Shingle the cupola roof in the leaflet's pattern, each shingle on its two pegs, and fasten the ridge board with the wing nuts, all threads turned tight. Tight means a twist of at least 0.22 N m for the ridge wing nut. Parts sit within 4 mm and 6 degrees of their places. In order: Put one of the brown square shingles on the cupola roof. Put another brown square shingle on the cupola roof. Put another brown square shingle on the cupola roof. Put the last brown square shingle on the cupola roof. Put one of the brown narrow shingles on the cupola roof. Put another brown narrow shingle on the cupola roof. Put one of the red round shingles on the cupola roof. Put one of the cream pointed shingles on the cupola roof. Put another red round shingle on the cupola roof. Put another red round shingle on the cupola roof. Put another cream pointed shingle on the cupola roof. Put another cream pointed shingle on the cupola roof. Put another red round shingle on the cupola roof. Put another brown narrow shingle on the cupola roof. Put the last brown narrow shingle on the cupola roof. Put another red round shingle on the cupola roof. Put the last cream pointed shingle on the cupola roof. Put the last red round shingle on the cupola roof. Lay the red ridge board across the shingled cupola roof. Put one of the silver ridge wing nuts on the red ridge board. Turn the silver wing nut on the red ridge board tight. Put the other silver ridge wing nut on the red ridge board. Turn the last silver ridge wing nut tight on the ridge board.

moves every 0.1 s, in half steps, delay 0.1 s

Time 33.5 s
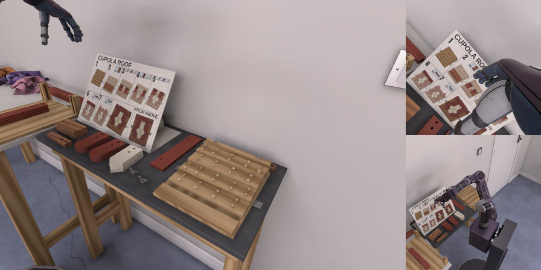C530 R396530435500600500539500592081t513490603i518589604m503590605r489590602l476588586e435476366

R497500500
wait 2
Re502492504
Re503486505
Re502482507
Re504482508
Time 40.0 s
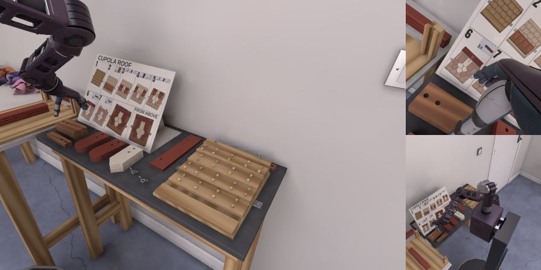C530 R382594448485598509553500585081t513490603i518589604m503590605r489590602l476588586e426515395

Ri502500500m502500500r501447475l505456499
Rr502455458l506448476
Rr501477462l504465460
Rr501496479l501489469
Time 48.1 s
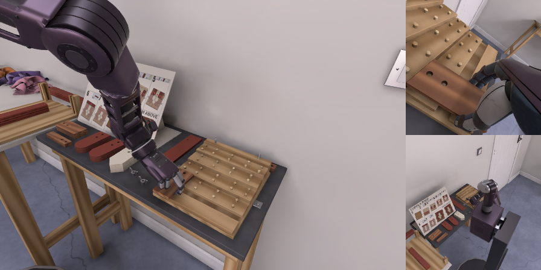C530 R485610368509599513584499446051t513508605i520571606m505571605r492535547l482535543e460512336

hold
R500500500
hold
hold
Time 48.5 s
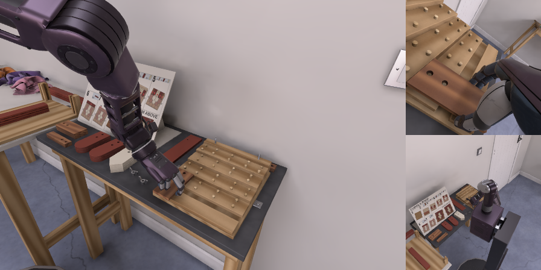C530 R485611368509599513584499446051t512507605i520571606m505570605r492535547l482535543e460513337

Ri501495499r500501499
hold
Rt500507500i500497500m500497499
Rt500501500i499500501m499500500r500499501
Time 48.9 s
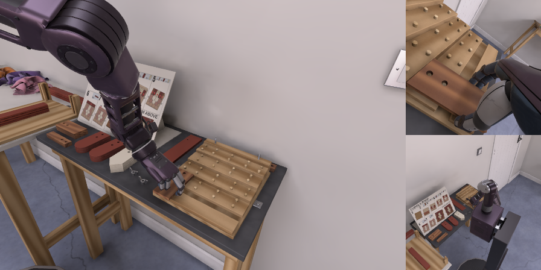C530 R485611368509599513584499446051t512507605i520571605m505571605r492536547l482535543e460513337

Rt500498500i499502501m500502500
Rt500496500i499504500m500504500
Rt500496500i500504500m500505500
Ri500502500
hold
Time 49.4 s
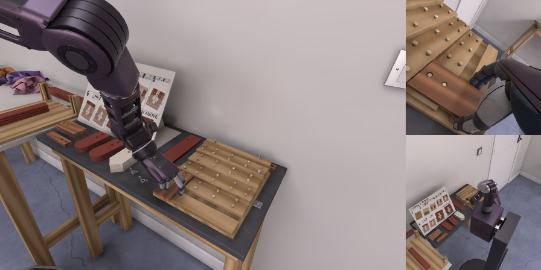C530 R485611368509599513584499446058t512504605i519575606m505574605r492535548l482535543e460513337

hold
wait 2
R497492500m500501501
R497482500
R491468505500496500500i500501500m500501500r500500502l500499502
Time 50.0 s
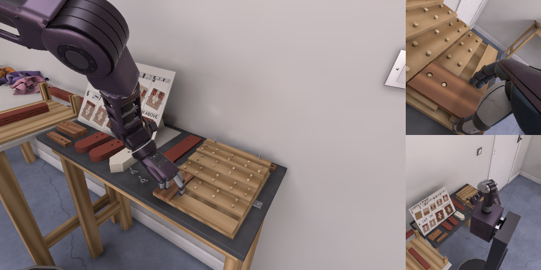C530 R485610368509599513584499446061t512502605i519575606m505577606r492535548l482535543e460513336

R478458515500486500500r500499503l500499503
R456460534500476500500m500500499e506478499
R432478554499468502500r500500505l501498503
R417492564497464500500i500501499r500500504l501499503
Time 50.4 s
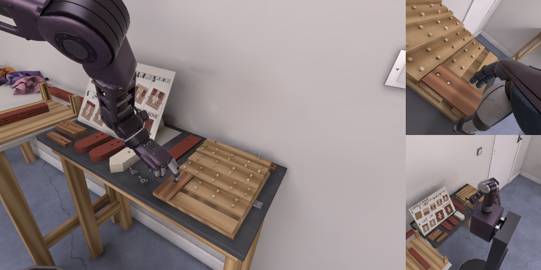C530 R478602372507599514590499457062t512502605i519576606m505577605r492534551l481534546e462508334

R409498571497460500500
R408500572499460502500r500500502e489520553
R409500571499460502500l500500501e487518559
R407500569499460502500l500500501e483520560
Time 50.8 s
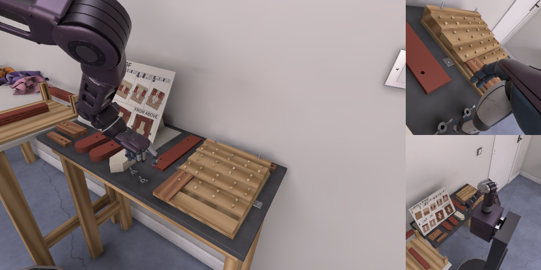C530 R460602387503599514599499484062t512502605i519577605m505577605r492534555l482533549e460511343

R408500572498460499500e477524561
R408500572498462499500e473522563
R407500569499462502500e471514569
R407500569499460502500e468508574
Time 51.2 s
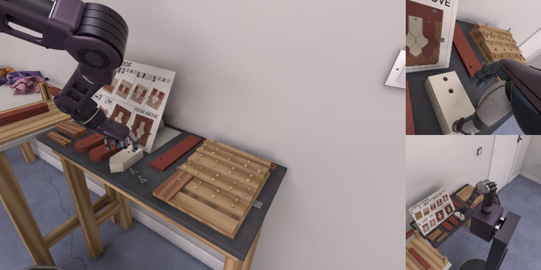C530 R441602402500599513599499512062t512502605i519577605m505577605r492534555l482533550e456516356

R409500571498460499500e463510570
R409498571498462499500e458510566
R406498571497460500500e455510564
R407498569499460502500e453506563
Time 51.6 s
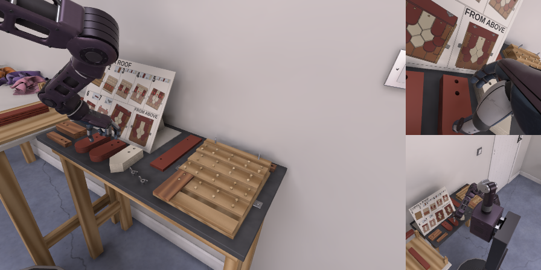C530 R422602416496599510592499540062t512502605i519577605m505577605r492534555l482533550e448518371

R410498569500462500500e450504560
R409500571498462499500e444504558
R406500571498460499500e441504555
R407500569500460500500e439502551
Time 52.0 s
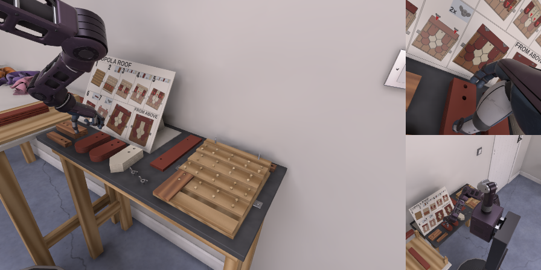C530 R403602431494600507577500563062t512502605i519577605m505577605r492534555l482533550e437519384

R409502571500460500500e437502547
R423508559500464500500e446508534
R445514541500472500500e462520513
R467514522501482498500e480520500
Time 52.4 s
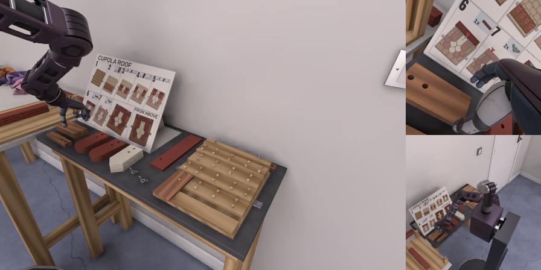C530 R386604444493600505557500582062t512502605i519577605m505577605r492534555l482533550e424520394

R487508507501492498500e492514497
hold
hold
hold
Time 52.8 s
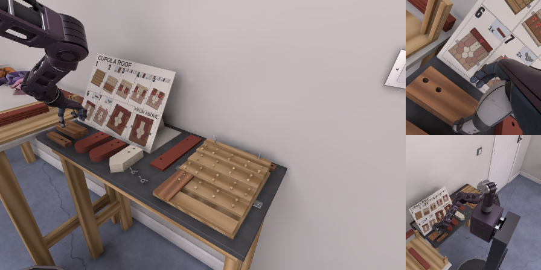C530 R384605446493600505553499585062t512502605i519577605m505577605r492534555l482533550e421523394

R497506498500502500500i500499500m500499500
R495512496500504500500e495518491
R497516498e496524486
R498518499e497522488
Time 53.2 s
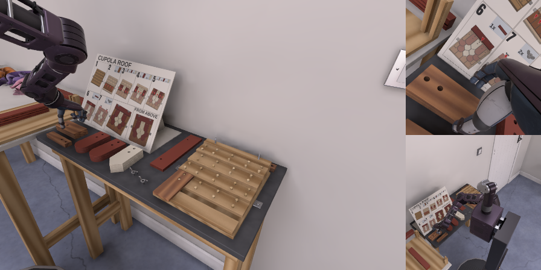C530 R383607446493600505554500584062t512502605i519576605m505576605r492534555l482533550e421525393

R498518499e495518491
R498518499
R498516499
R497512500
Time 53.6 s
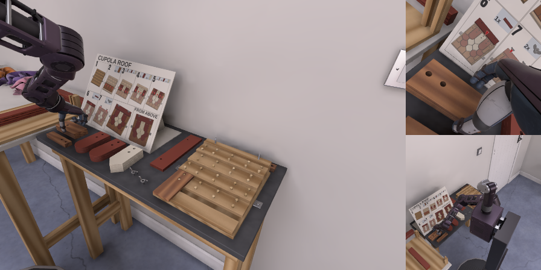C530 R384611446493600505554500584062t512502605i519576605m505576605r492534555l482533550e419529391

R497508500
R498506499
hold
hold
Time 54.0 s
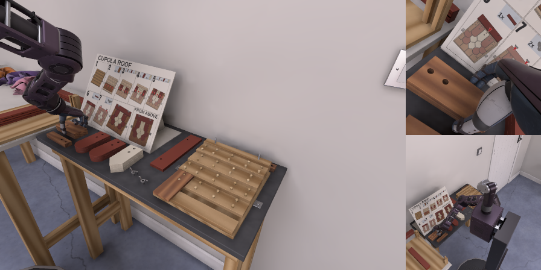C530 R383613446493600505554499584062t512502605i519576605m505576605r492534555l482533550e418530391

hold
Rt500505500i500494500m500495500
hold
Ri500494500m500495500
Rt500504500i500495500m500495500
Rt501502500i500498500m500499500
